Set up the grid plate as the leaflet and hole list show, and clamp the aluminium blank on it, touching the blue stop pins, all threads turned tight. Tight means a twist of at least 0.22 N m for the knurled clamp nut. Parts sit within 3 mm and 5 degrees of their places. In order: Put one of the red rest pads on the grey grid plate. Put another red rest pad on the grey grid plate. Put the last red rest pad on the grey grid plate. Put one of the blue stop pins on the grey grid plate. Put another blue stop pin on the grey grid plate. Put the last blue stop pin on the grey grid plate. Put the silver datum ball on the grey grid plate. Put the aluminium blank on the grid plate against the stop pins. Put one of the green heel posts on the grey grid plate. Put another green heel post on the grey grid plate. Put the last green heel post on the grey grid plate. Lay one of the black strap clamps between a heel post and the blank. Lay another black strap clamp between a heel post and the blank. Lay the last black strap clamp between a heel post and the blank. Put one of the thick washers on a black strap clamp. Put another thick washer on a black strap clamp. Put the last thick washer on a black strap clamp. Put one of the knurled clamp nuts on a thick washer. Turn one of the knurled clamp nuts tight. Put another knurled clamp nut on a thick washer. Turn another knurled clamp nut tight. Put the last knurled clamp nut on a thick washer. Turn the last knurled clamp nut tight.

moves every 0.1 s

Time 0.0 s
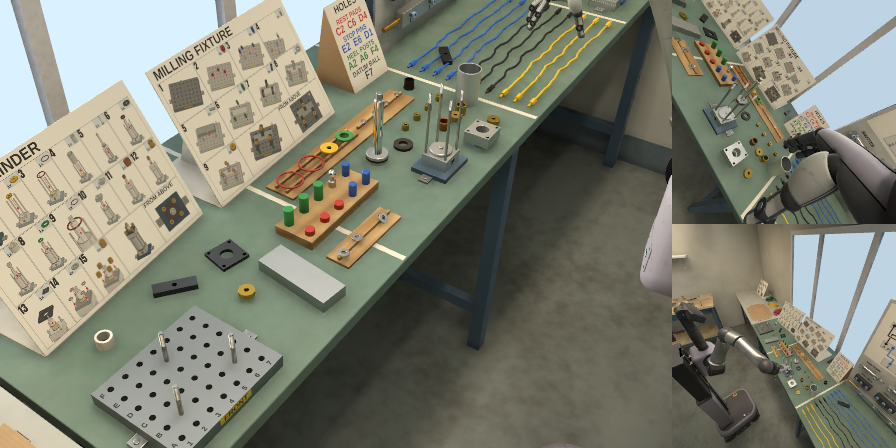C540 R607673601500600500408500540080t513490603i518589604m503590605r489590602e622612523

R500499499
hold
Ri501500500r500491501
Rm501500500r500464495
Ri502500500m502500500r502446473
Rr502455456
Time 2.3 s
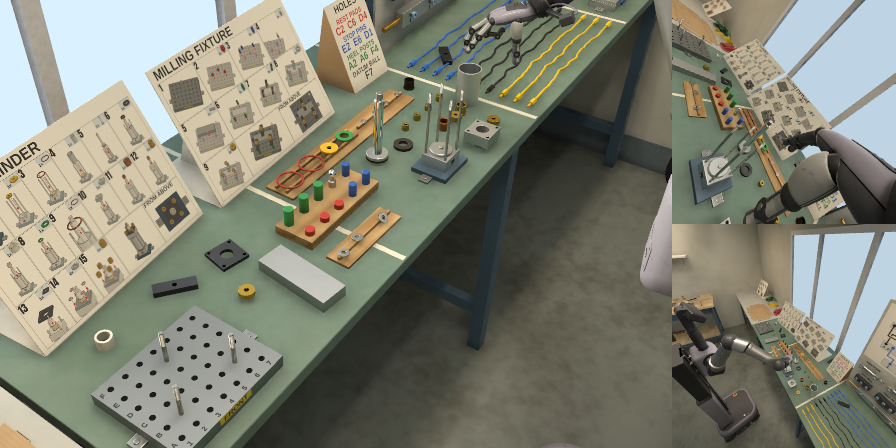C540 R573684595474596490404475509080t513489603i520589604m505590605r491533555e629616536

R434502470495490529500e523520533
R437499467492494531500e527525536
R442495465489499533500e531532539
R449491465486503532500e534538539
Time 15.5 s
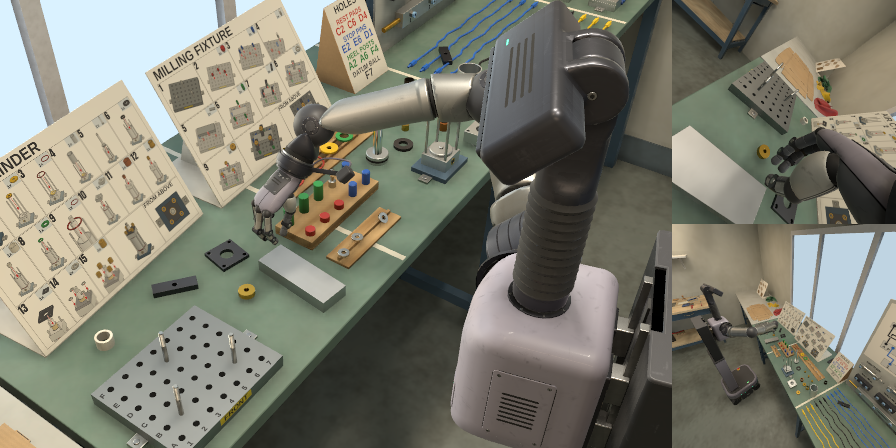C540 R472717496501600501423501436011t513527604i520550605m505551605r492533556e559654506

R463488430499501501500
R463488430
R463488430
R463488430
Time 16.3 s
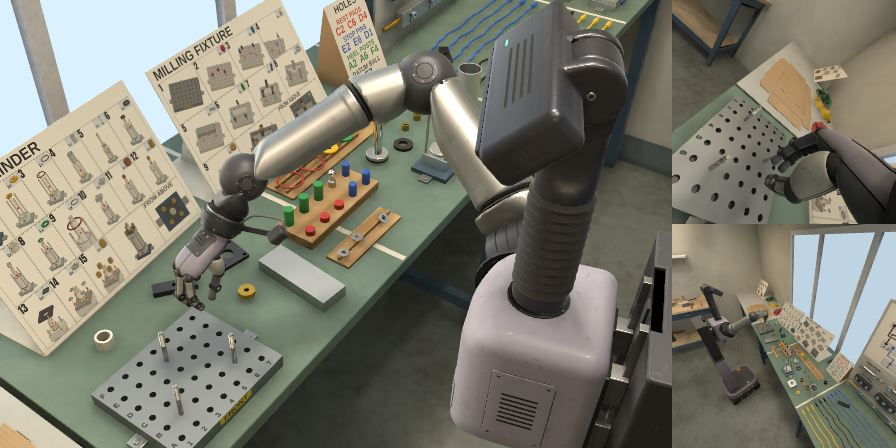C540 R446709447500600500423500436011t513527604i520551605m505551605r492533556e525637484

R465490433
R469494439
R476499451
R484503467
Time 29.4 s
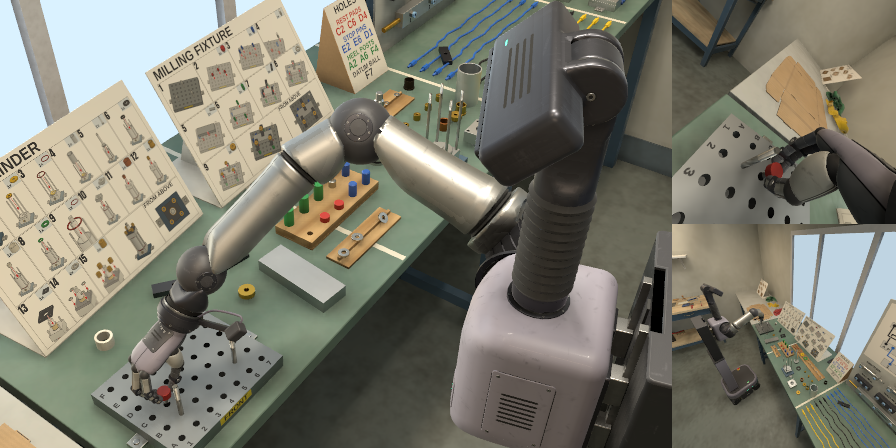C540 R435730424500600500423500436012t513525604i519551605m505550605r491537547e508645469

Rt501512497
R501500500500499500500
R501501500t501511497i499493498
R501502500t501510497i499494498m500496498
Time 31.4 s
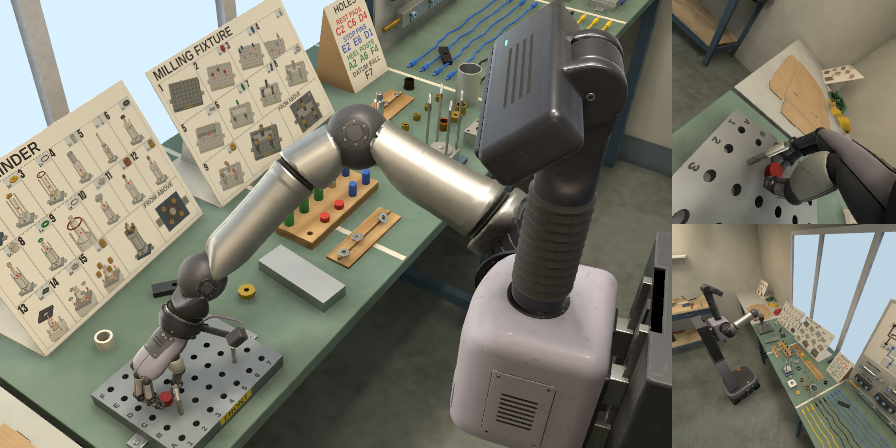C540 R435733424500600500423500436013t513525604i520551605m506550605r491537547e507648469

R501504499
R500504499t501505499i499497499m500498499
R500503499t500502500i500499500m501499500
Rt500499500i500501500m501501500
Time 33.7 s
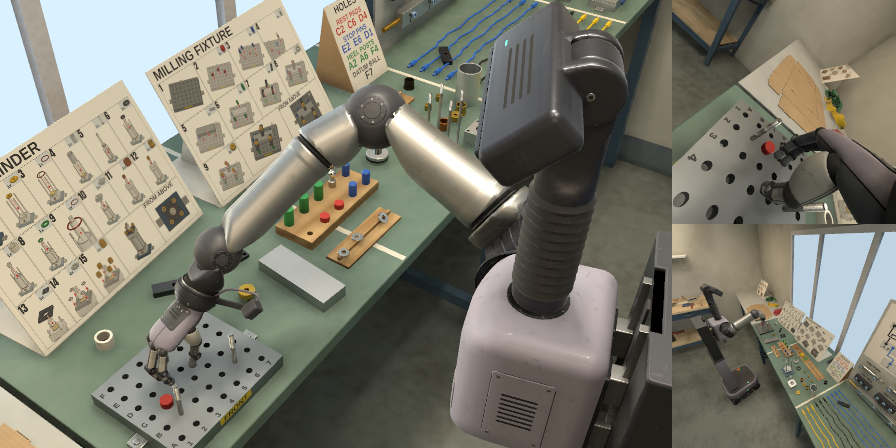C540 R441728436500600500423500436029t513518605i520560606m506561605r492534555e513645477

R536489564e548502549
R538491565e552506546
R538491565e554509542
R537492565e555513537
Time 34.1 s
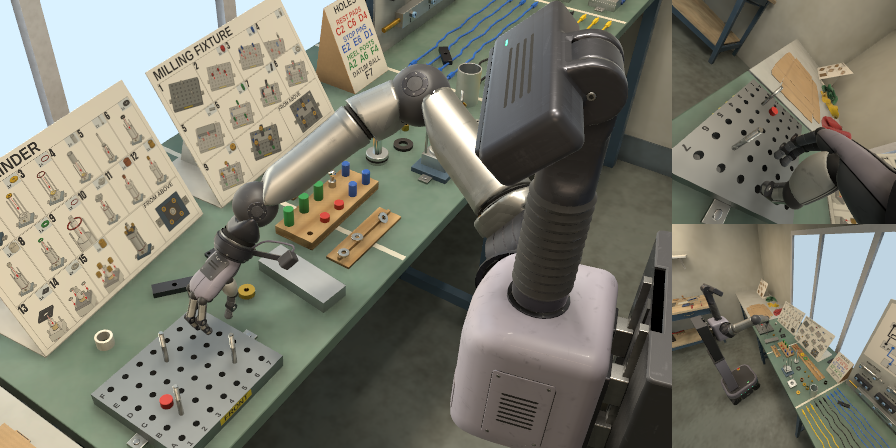C540 R455725461499600500423499436029t513518605i520560606m506561605r492534555e535647496

R537492565e555515532
R537493566e554519527
R538494566
R538495566
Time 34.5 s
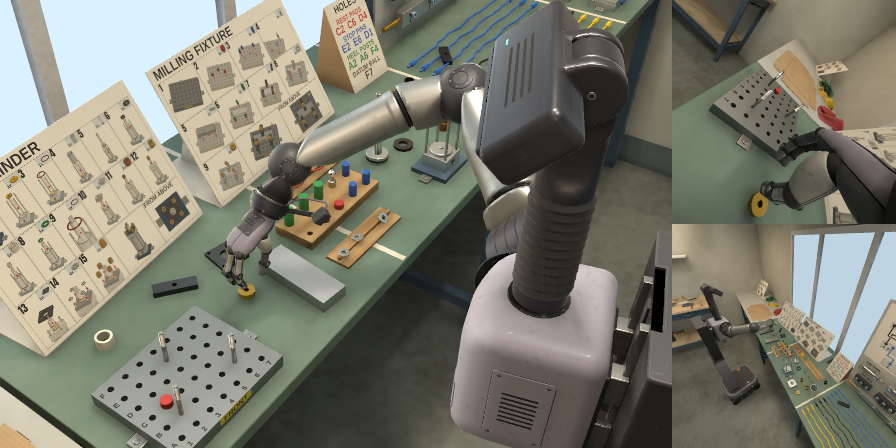C540 R465723481499600500423499436029t513518605i520560606m506561605r492534555e548652503

R537497566
R537498566
R537500566
R537500566
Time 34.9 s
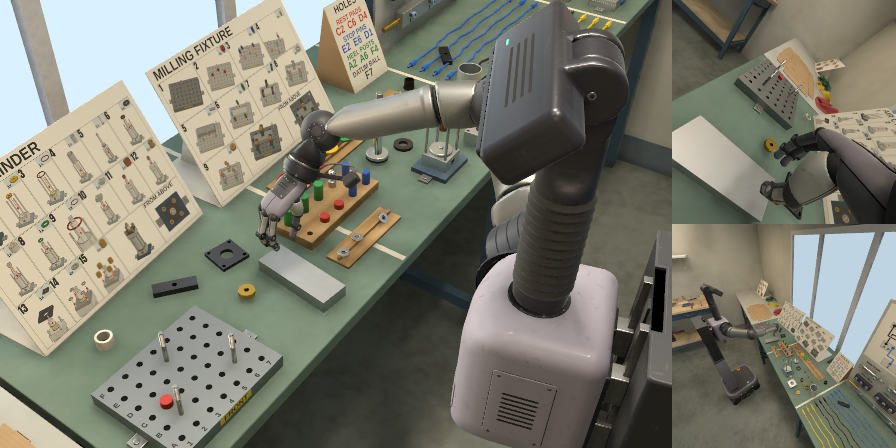C540 R477723504499600500423499436029t513518605i520560606m506561605r492534555e562658507

R537500566
R536501565
R533503559501500499500
R529506551
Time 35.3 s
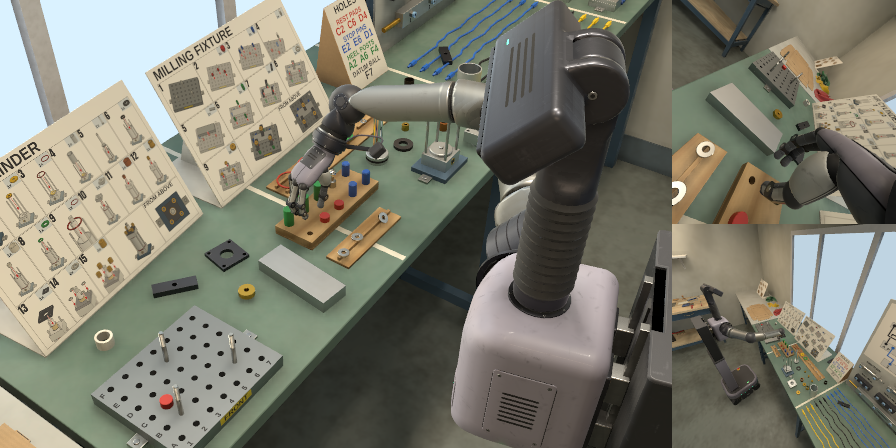C540 R489723525500600499423499436029t513518605i520560606m506561605r492534555e568663508

R520507536
R512507522
R506505510
hold
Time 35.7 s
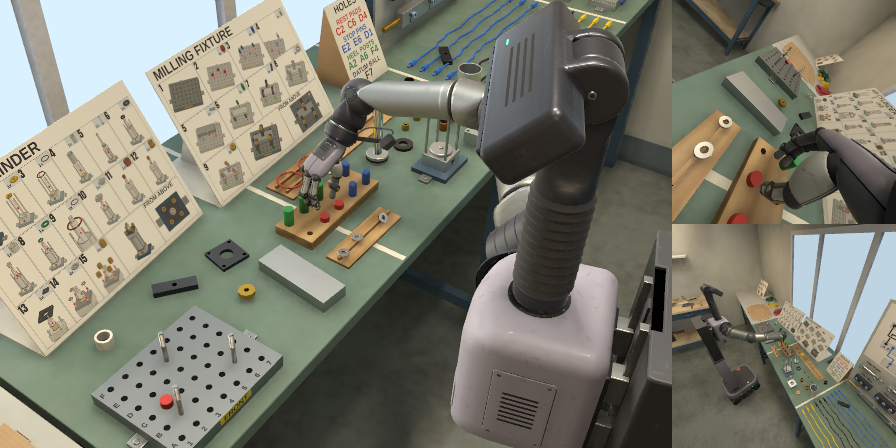C540 R493726533500600500423500436029t513518605i520560606m506561605r492534555e566664508

hold
hold
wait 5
R499499498
hold
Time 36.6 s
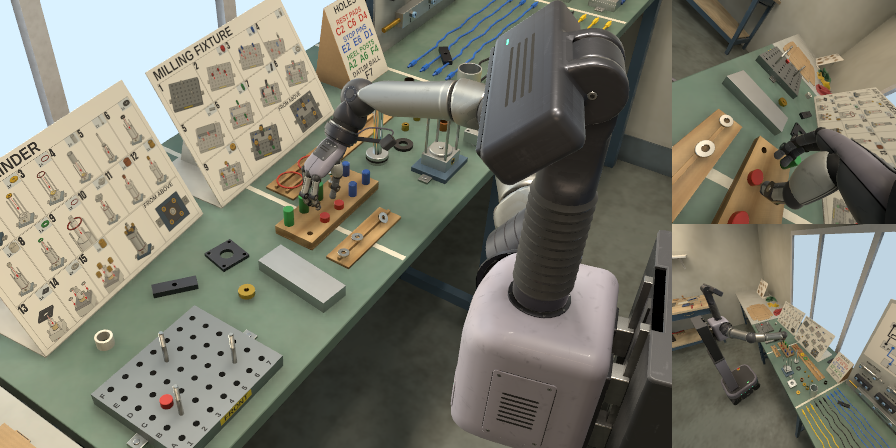C540 R493726533500600500423500436029t513518605i520560606m506561605r492534555e566664508

hold
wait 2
R500502499
R500506499
R500512499
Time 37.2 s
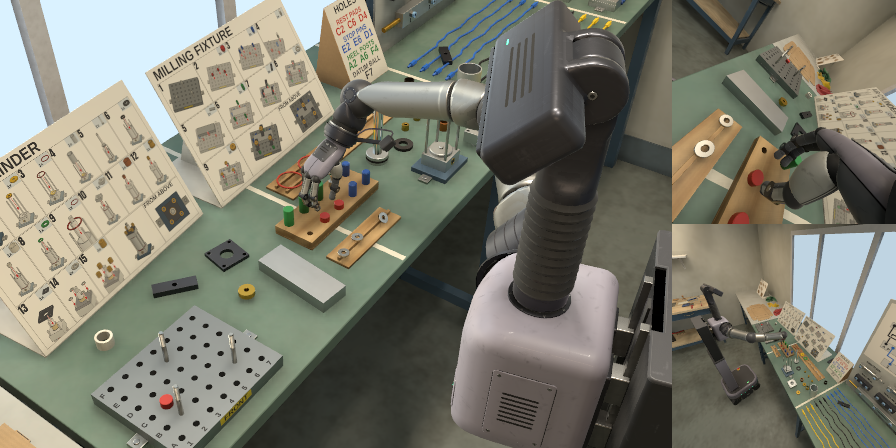C540 R493727533500600500423500436029t513518605i520560606m506561605r492534555e566664508

R500518499
R500521499
R500521499
R500516499
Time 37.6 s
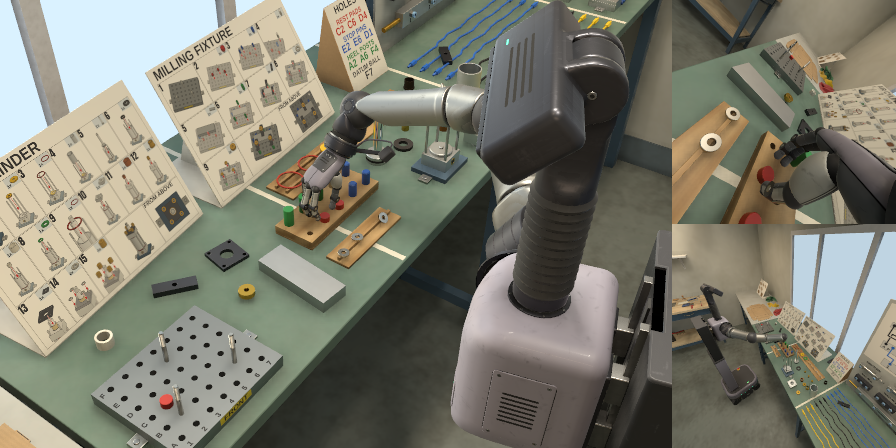C540 R493733533500600500423500436029t513518605i520560606m506561605r492534555e564665508

R500511499
hold
R500502499
hold
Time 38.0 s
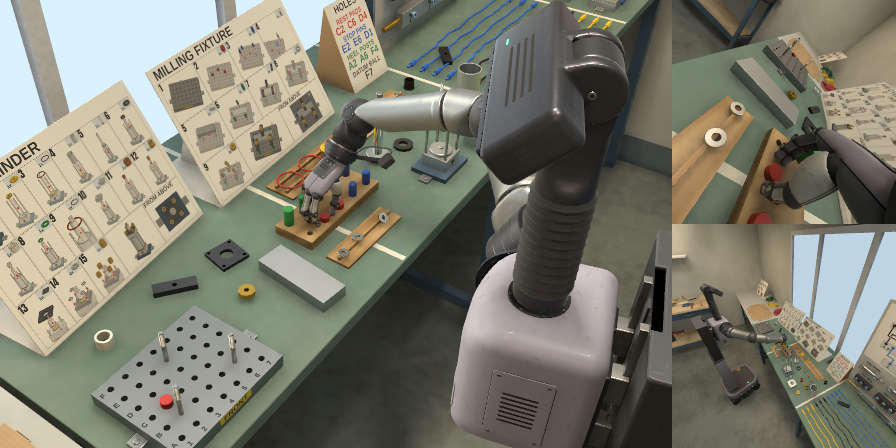C540 R493736533500600500423500436029t513518605i520560606m506561605r492534555e563666508

Rt500505500i500494500m500495500
Rt500506500
Rt500506500i500493500m500494500
Rt500505500i500495500m500494500
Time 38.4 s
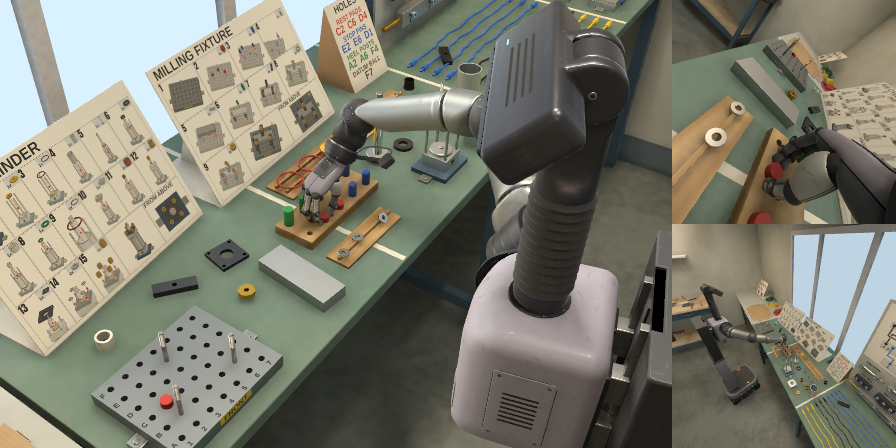C540 R493736533500600500423500436019t513523605i520554606m506555606r492534555e563666508

Rt500506499i499496499m499497499
Rt502519494i498490497m499491497r500500498
Rt503529487i497485494m499487493
Rt502521492i498488496m500491496r500500497
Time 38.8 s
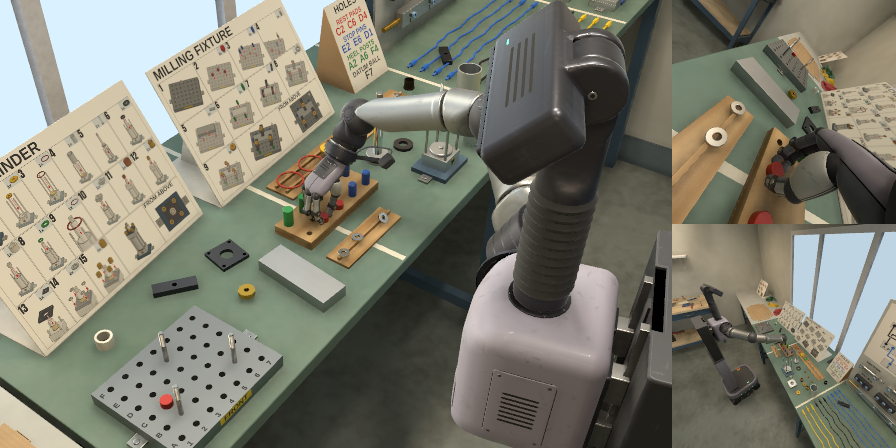C540 R493736533500600500423500436011t513527604i520551605m505551604r492534554e563666508

Rt502515495i499491497m500494498
Rr500500498
Rt501514495i499492497r500500498
Rt501507498i499496499m500498499r500500498
Rt501505499i499497499m500499499r500500498
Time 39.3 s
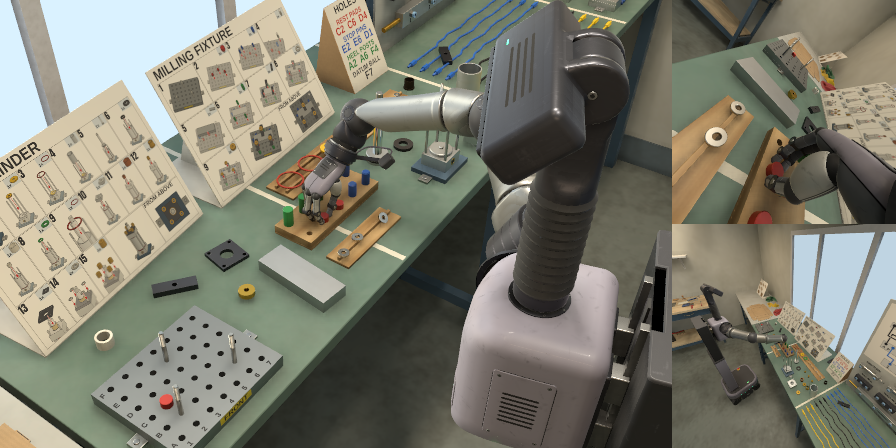C540 R493736533500600500423500436012t512526604i520551605m505551605r492534551e563666508

R500498499t501508498i499495499m500498499r500500498
R500495499t501512496i499494498m500496498r500501498
R500487498t501514496i499493498m500495498r500501498
R500476497t501513496
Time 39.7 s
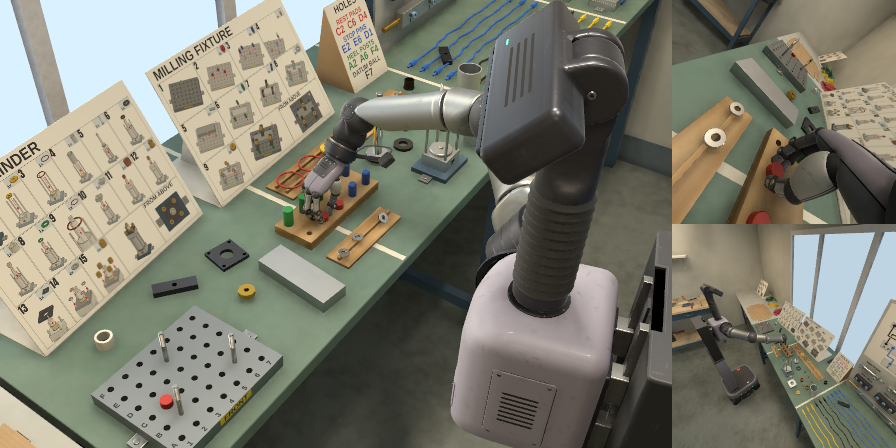C540 R493735533500600500423500436012t512526604i520551605m505552605r492535548e564666508

R496467490t502513496r500501499
R490461478i498492497r500501499
R482464463e514494498
R475471448
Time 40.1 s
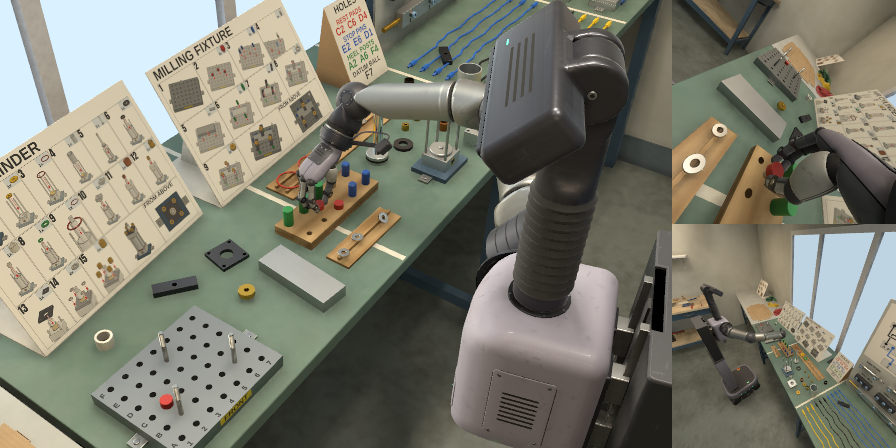C540 R490724528500600500423500436012t512526604i520551605m505552605r492536547e567663508

R470480437
R466488430t502514495m499494497
R465494427
R465497426t502515495
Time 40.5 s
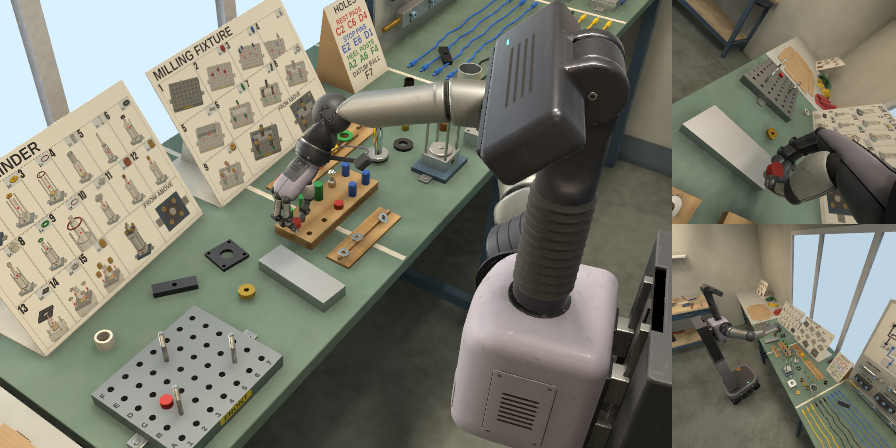C540 R479719506501600501423501436012t512527604i520551605m505551604r492536547e566659507

R465499426t502516495i499490497m500493498
R465499426t502518493i499489496m500493497
R465500425m500492497e457478488
R464501425t502517494i498490497m500493497
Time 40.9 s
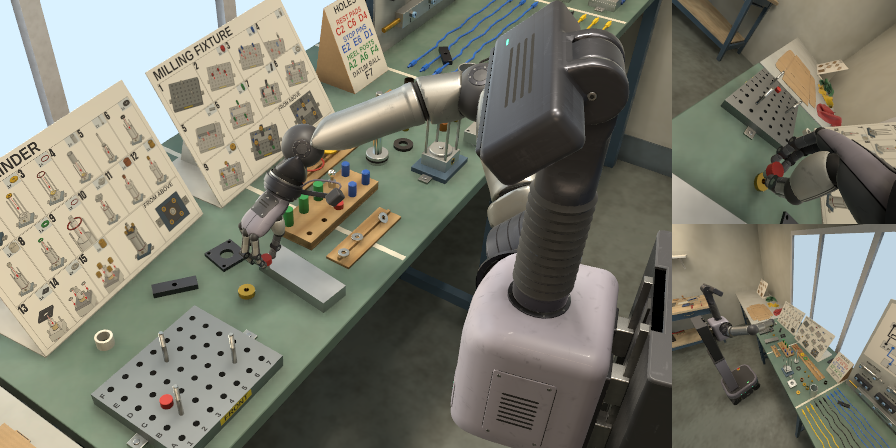C540 R468719482501600501423501436011t512527604i521551605m505551605r492536547e554651504

R465504426t502516495i497491497
R465508428t503515495
R469514436t502514496i498492497m500494498
R475521448t502513496m500495498
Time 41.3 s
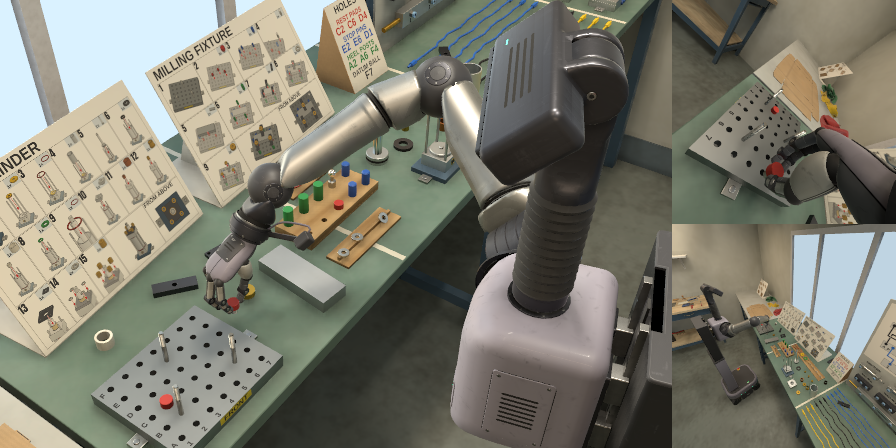C540 R457721458501600501423501436012t512526604i520551606m505551605r492536547e536644496

R483524464t502512496i499493497
R491522480t502511497i499493498m500496498
R497516491
Rt502513496m500495498
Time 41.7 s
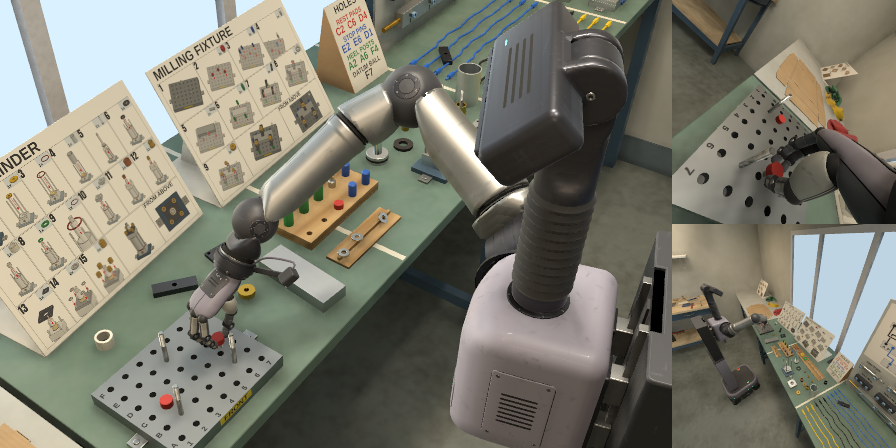C540 R453729449501600500423501436012t513526604i520551605m505551605r492536547e527645490

Ri498492497
hold
Rt501512496
hold
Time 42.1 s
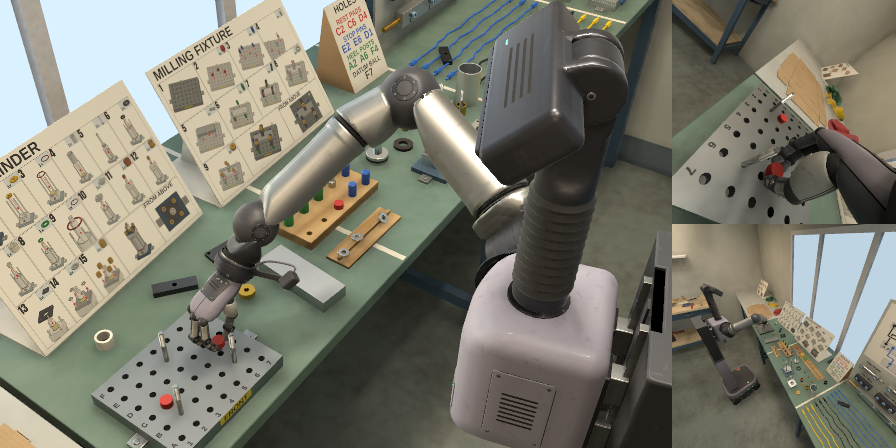C540 R453730449500600500423500436012t513526604i520551605m505551605r492536547e526645490

Rt501514496
Rt502515495
Rt502516495i499491497m500494497
hold
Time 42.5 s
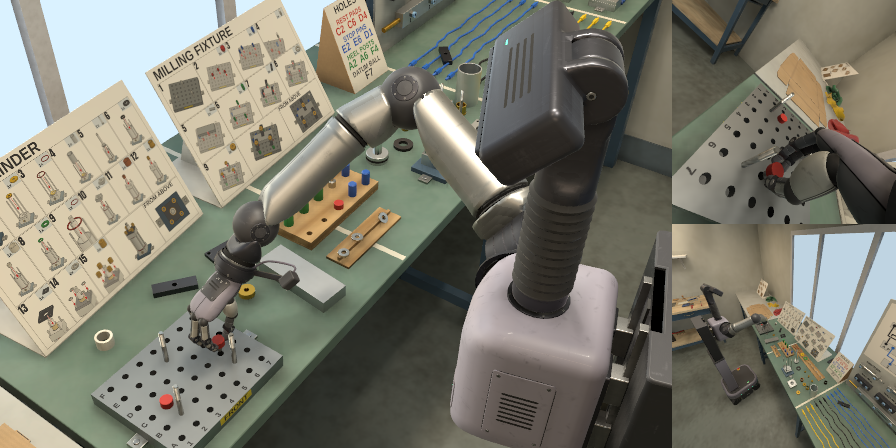C540 R453729449500600500423500436012t512526604i520551605m505551605r492536547e526645490

hold
R500500498
hold
R500502498
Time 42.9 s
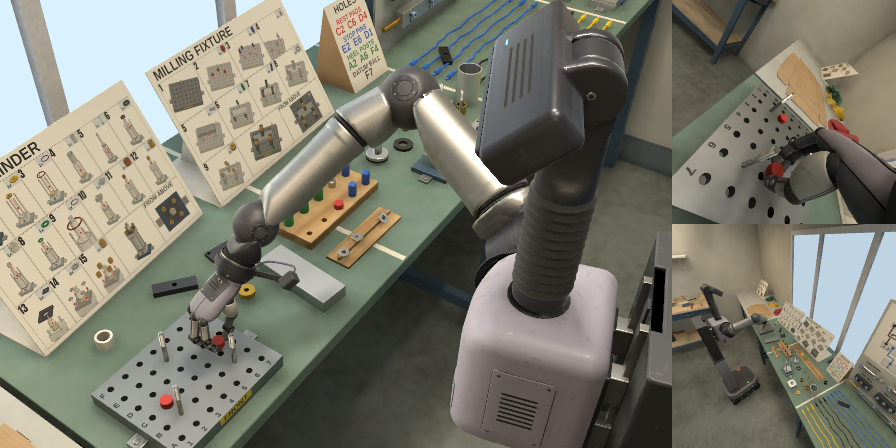C540 R453730449500600500423500436012t512526604i520551605m505551604r492536547e526645490

R501502499
R501504499t502514495i498492497
R501505499
R500506499
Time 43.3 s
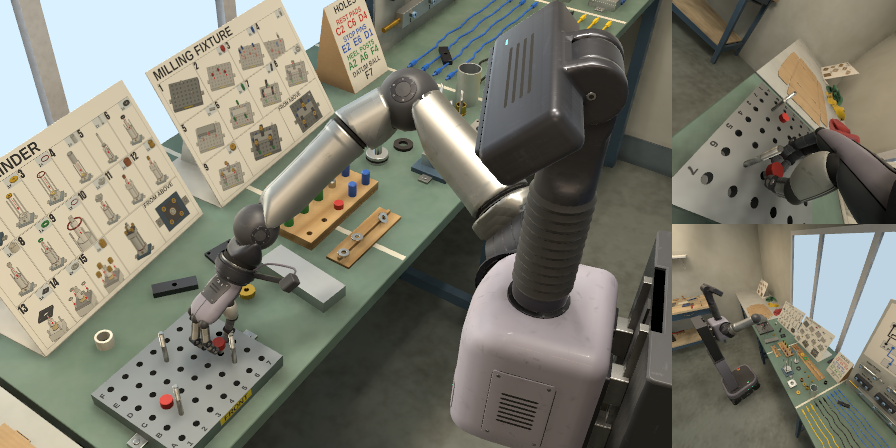C540 R453731449500600500423500436012t512526604i520551605m505551604r492536547e526646490

R500506499t502516495i499491497
R500505499t502517494m499493497
Rt503518494i498490497
R500501499
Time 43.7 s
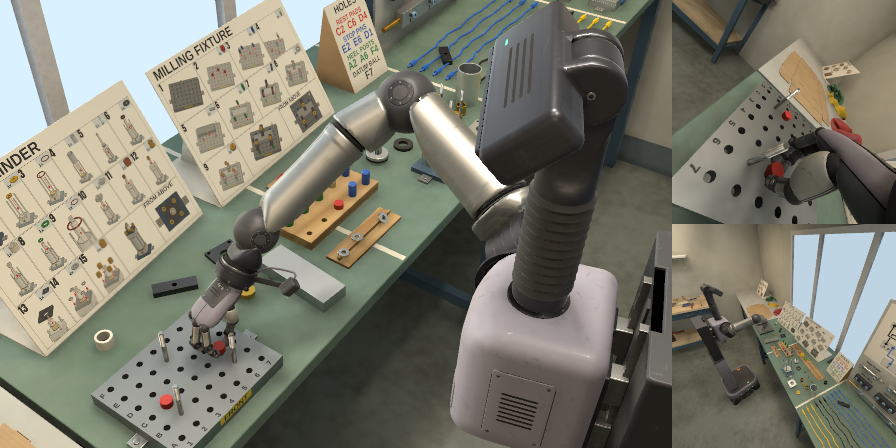C540 R453733449500600500423500436012t512527604i521551605m505551604r492536547e525647490

Rm500493497
Rt502516494
Rt502515495i499490496m500494497
Rt501514496i499491497m500494498
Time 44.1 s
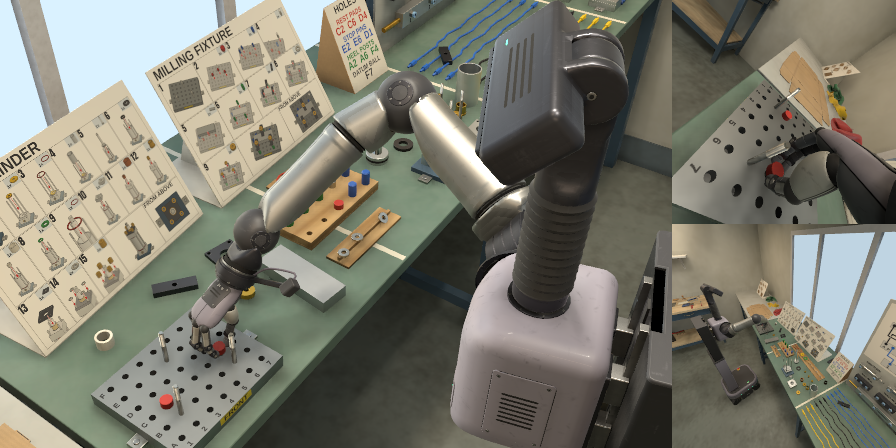C540 R453733449500600500423500436012t513527604i520551606m505551604r492536547e525647490

Rt501513496m500495498
Ri498492497
Rt502513496
Rt502512496i498493497m500496498
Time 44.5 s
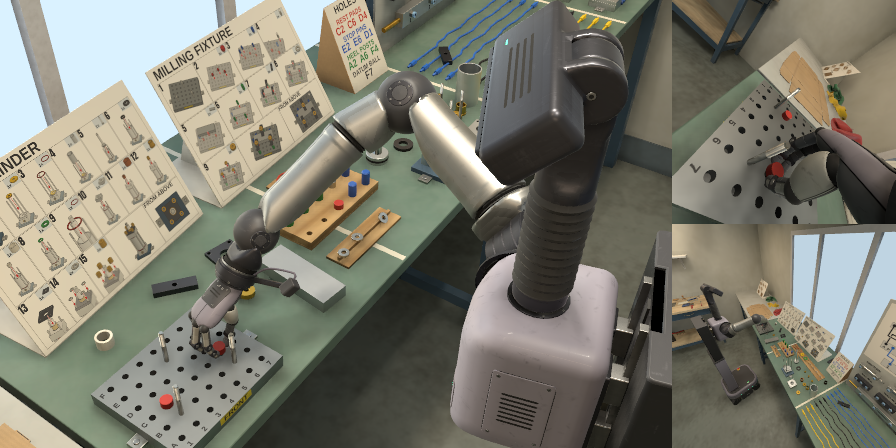C540 R453733449500600500423500436012t512526604i520551605m505551604r492536547e525647490

hold
hold
R501501499t502516495i499491497m500494498
R501503499500501501500t502519493i498489496m500492497
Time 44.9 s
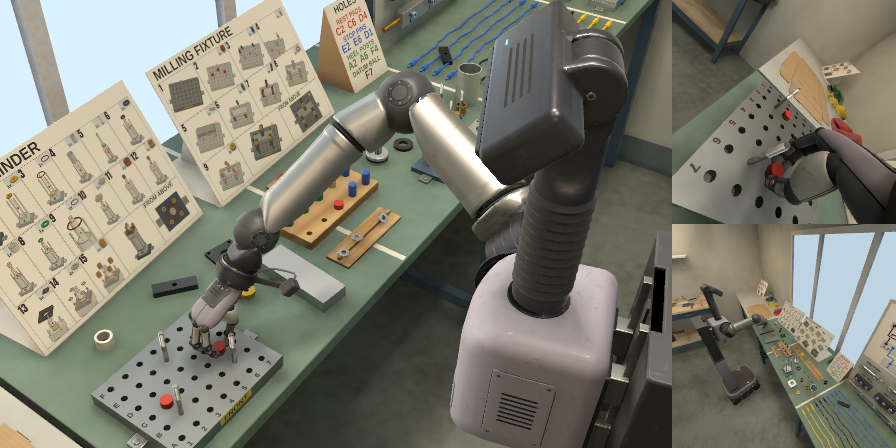C540 R453733449500600500423500436012t512526604i520551605m505551604r492536547e525647490

R501505499t503520493i498488496
R500505498t502515495i498491497m500494497
R500503498500500500500t501505499i500497499m500498499
Rt500499500i500501500m500501500
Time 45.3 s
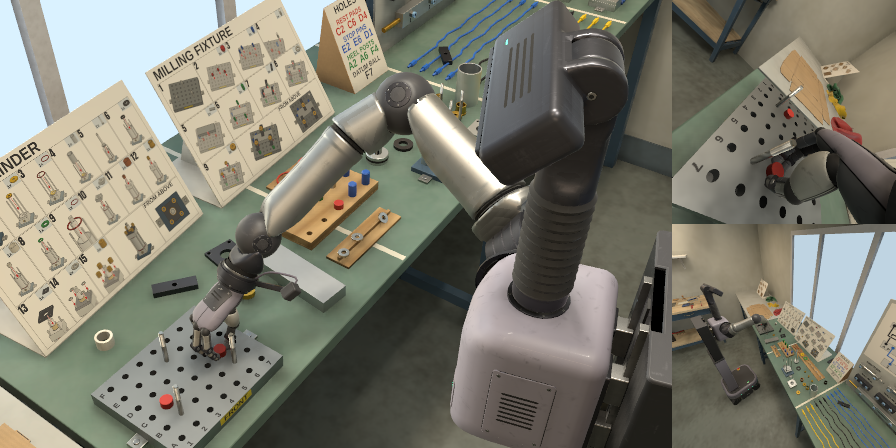C540 R453735449500600500423500436012t512526604i520551605m505551604r492536547e524647490

R500500499t500498500i500502500m500503500
Rt500497500i500504500m500504500
Rt500496500i500505500m500505500
Rt500494500i500507500m500505501r500499504
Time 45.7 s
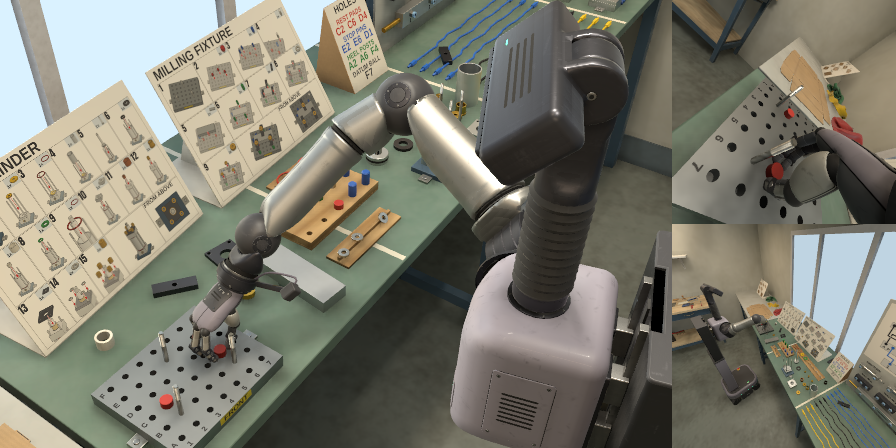C540 R453735449500600500423500436019t512523604i520555605m505555604r492536547e524648490

Ri500505500m500504501
Rm500503500r500499504
Rt501499500r500499504
Rr500499504
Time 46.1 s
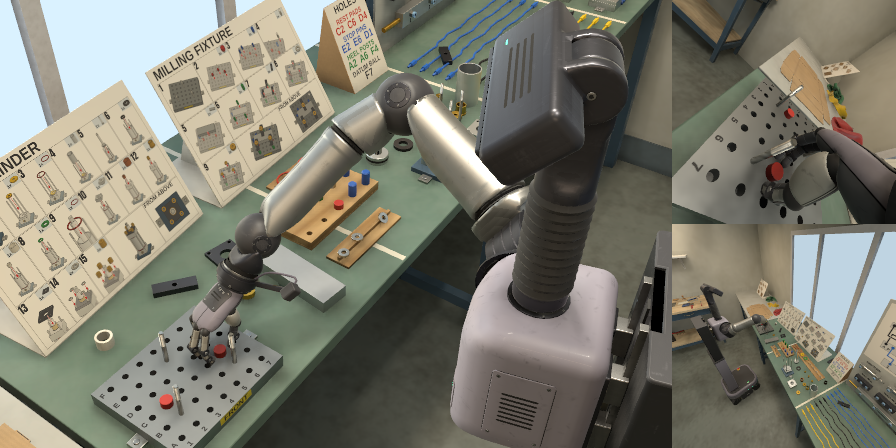C540 R453735449500600500423500436028t512518604i520560605m505559605r492534552e524648490

hold
Rr500500502
hold
hold
R502493502
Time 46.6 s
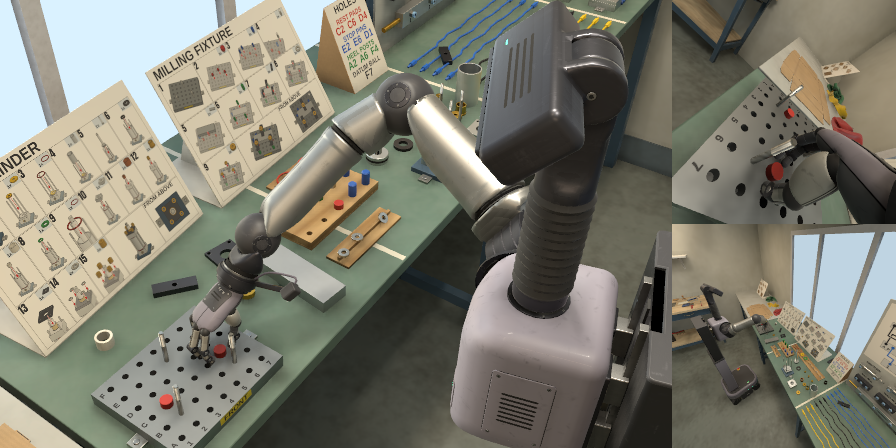C540 R453735449500600500423500436029t513518604i520560605m505560605r492534555e524648490

R505487507
R512480521
R520478535
R528480551
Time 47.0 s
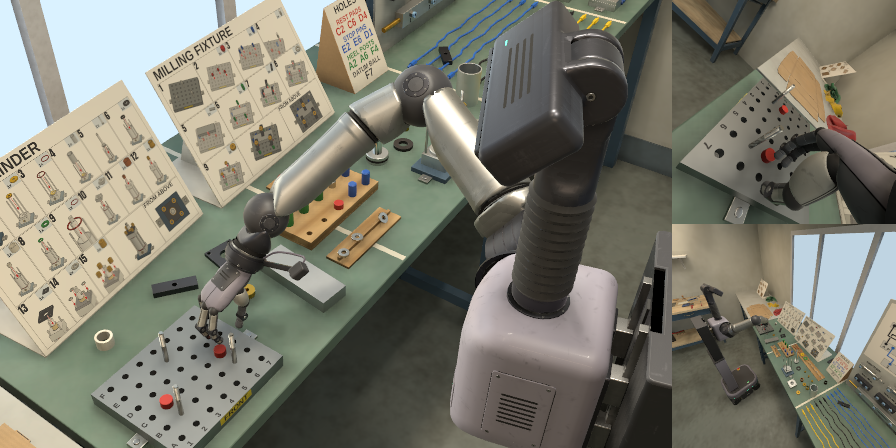C540 R457729457500600500423500436029t513518604i520560605m505560605r492534555e531647494

R533484562
R536487568e562523529
R538489570
R538490571
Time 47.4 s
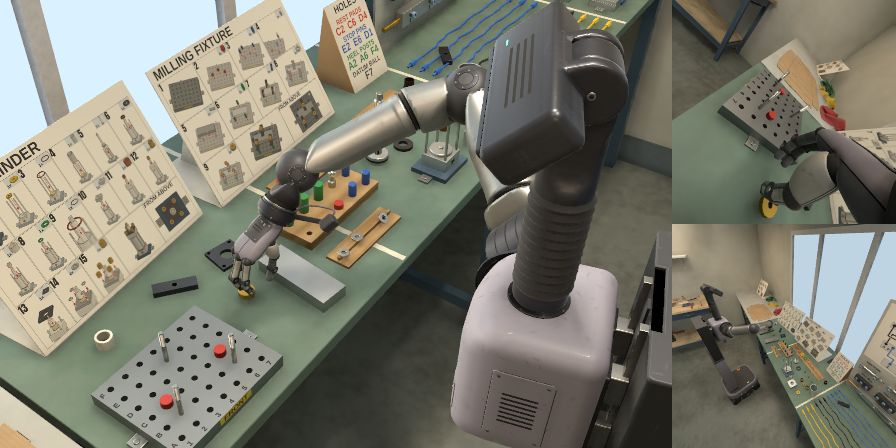C540 R468725480499600500423499436029t513518604i520560605m505560605r492534555e551653504

R538490571
R538492571
R538493571
R538496572
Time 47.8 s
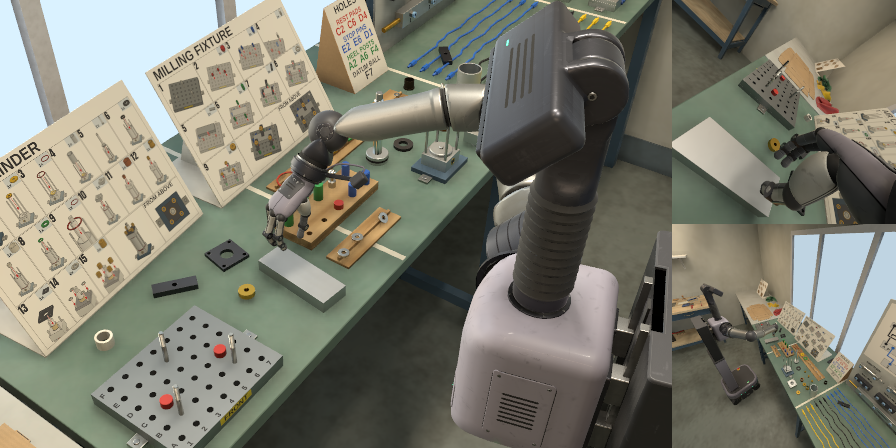C540 R482722507499600500423499436029t513518604i520560605m505560605r492534555e568662508

R537497572
R537498572
R537499571
R535502566
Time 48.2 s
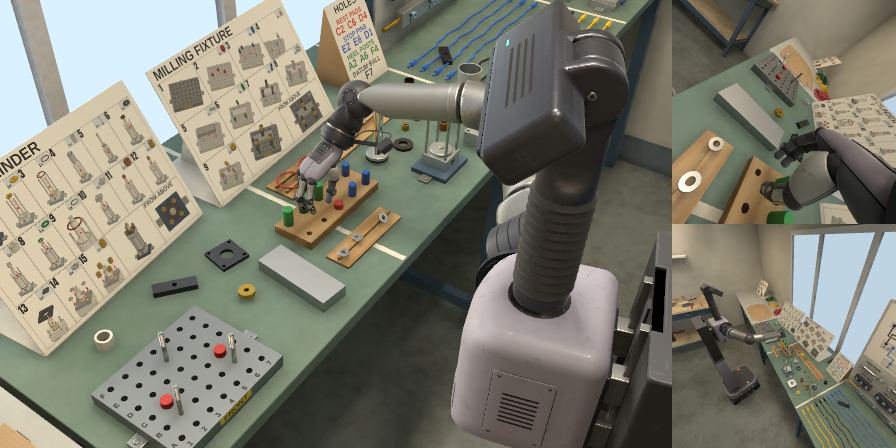C540 R493722528499600499423499436029t513518604i520560605m505560605r492534555e571664508

R530504558
R521506542
R513507526
R506505512
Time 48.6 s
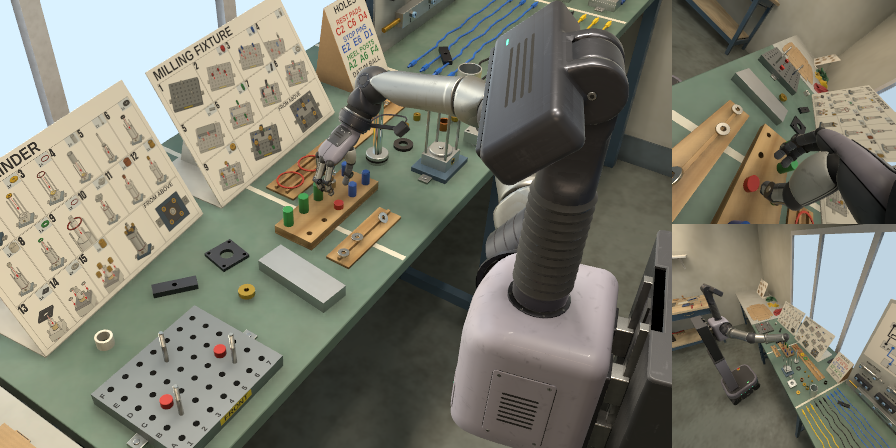C540 R499724542499600499423499436029t513518604i520560605m505560605r492534555e566665508

hold
hold
R500500499
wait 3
R500502499
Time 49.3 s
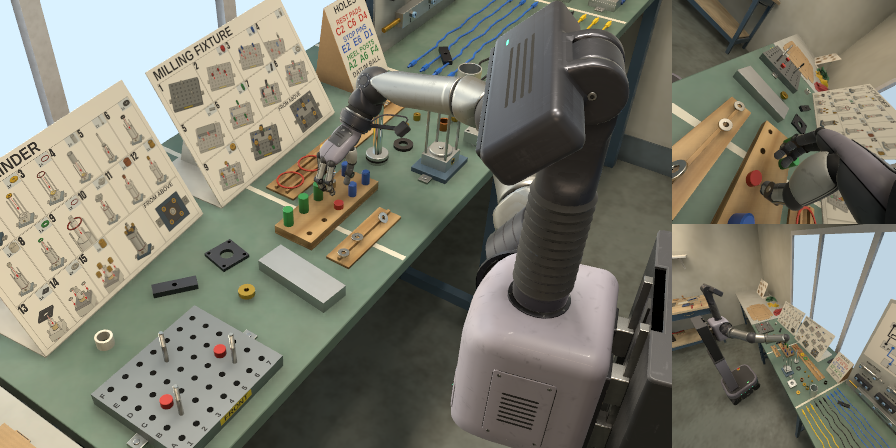C540 R500725543500600500423500436029t513518604i520560605m505560605r492534555e565665508

R500506499
R500514500
R500520500
R501523499
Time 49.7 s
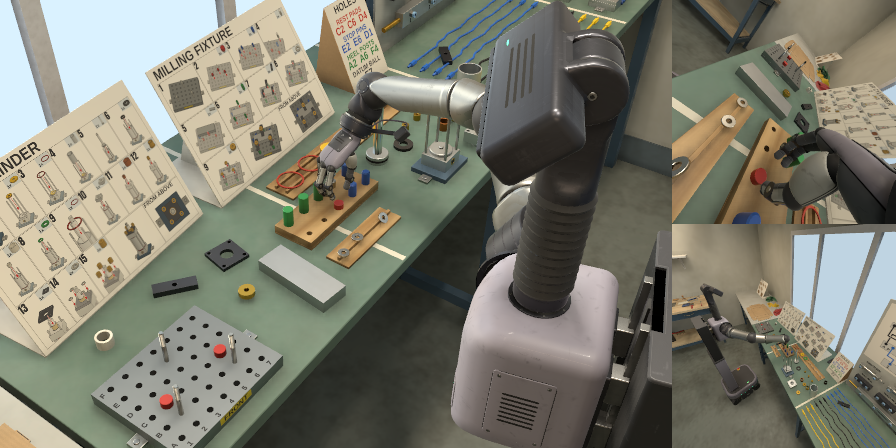C540 R500729543500600500423500436029t513518604i520560605m505560605r492534555e564666508

R501522499
R501517499
R500512499
hold
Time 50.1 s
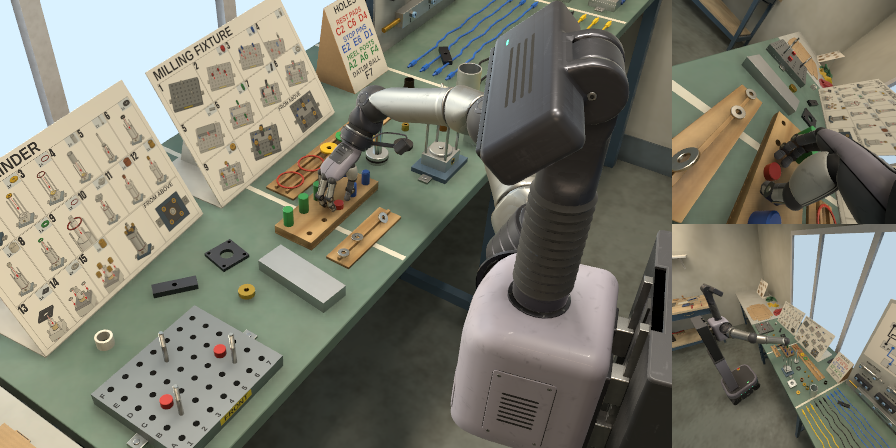C540 R500736543500600500423500436029t513518604i520560605m505560605r492534555e562668508

hold
hold
Rt500504500i500496500m501497500
Rt500505500i500495500m501496500
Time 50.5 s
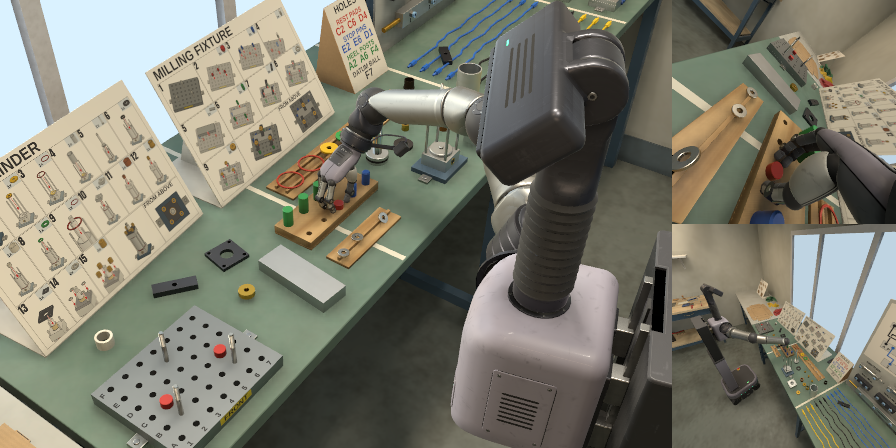C540 R500736543500600500423500436026t513519604i520558605m505559605r492534555e562668508

hold
Rt500505500i500495500m500496500
Rt500504500i500495500m500496500
Rt500504500m500496500
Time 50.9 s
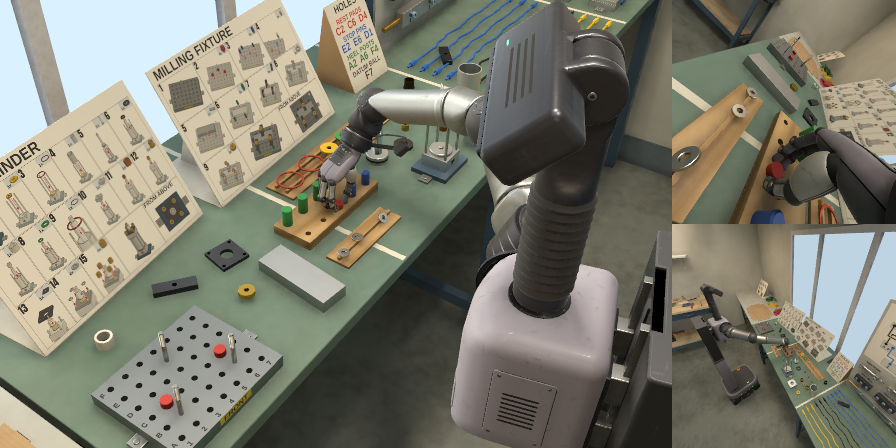C540 R500736543500600500423500436016t513524605i520553606m506554605r492534555e562668508

Rt500501500i500499500m500501501
Rt501509497i499496498m499497498r500500499
Rt502521492i498490496m499492496r500500497
Rt503528487i497486494m499487494
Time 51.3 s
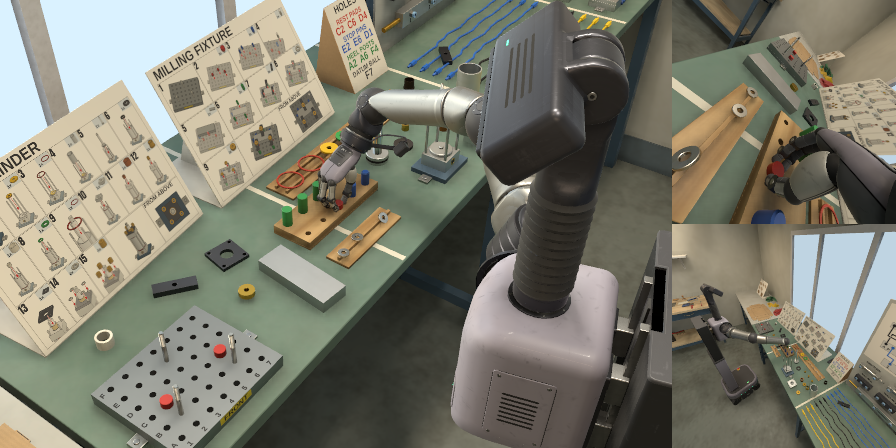C540 R500736543500600500423500436012t513528604i520552605m505553604r492534553e562668508

Rt503527487i497485494
Rt503527487i497484493m500487494r500500498
Rt503523490i498485495m500489495r500500498
Rt502517493i499488496m500492496r500500498
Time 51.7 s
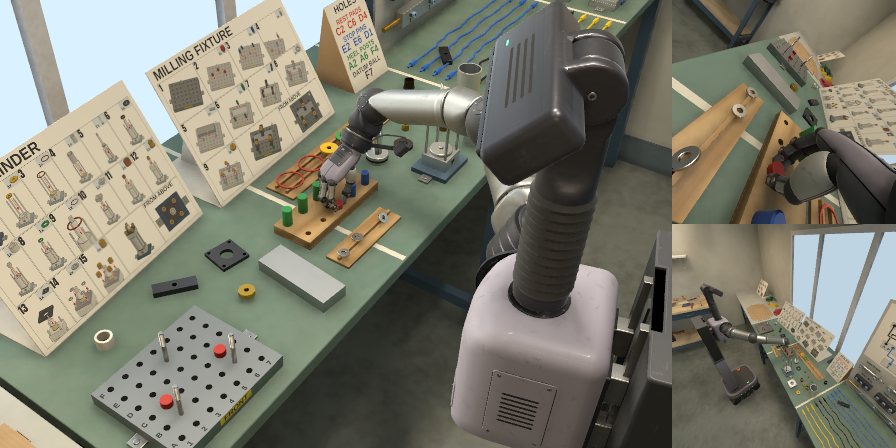C540 R500736543500600500423500436011t513528603i519552605m505552604r492534551e562668508

Rt502516494i499489496m499492497r500500498
Rt501514495i499490497m500493497r500500498
Rt501513496i499491497m500494498r500501498
R500498499t501512496i499492497m500495498r500501498
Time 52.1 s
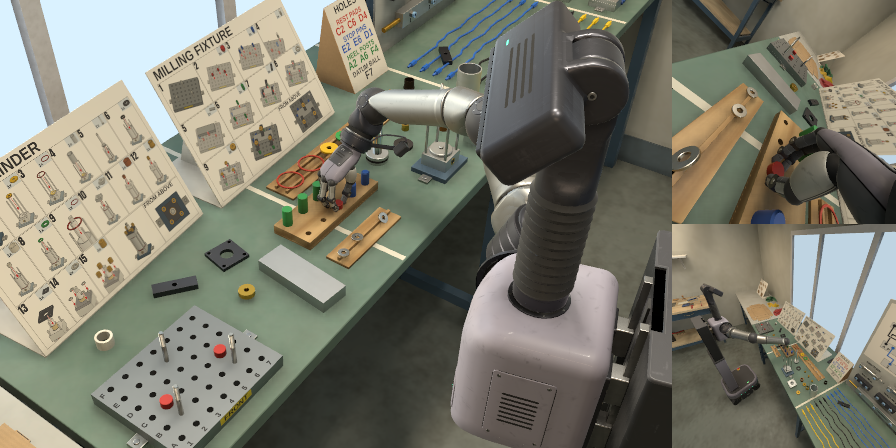C540 R500736543500600500423500436012t513527604i520552605m505552604r492535549e562668508

R500495499t501512496
R500487498i499493498r500501499
R499477497t501514495i499492497r500501499
R495468490500505500500t502516494i498491497m500493497
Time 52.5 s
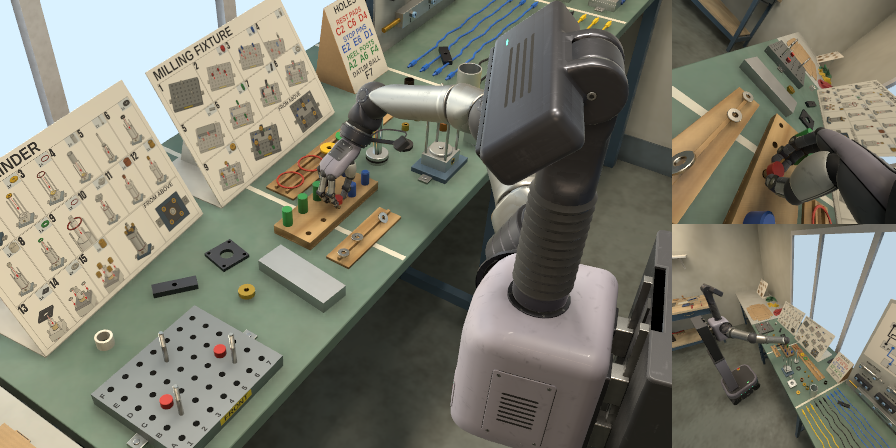C540 R500732543500600500423500436012t512527604i520552605m505552604r492536547e563667508

R489462480500512499500
R480464465500521499500t502518494i498489497m500491497e540503497
R471471451500530500500t502519493i498488496m500491496
R463479441500536501500t503522491i498486495m500489496
